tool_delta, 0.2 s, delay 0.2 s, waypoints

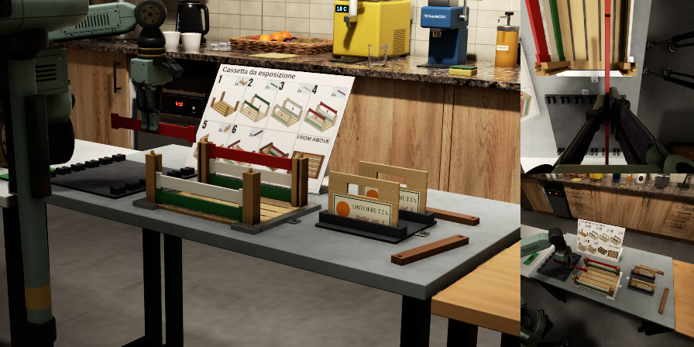R -241 354 1937, -1 100 1, -60 0 -80, 5. Base. Camera 522, 0 24 97, 100 -1 0

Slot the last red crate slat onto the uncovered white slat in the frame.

R595525500500501500495 B500500500
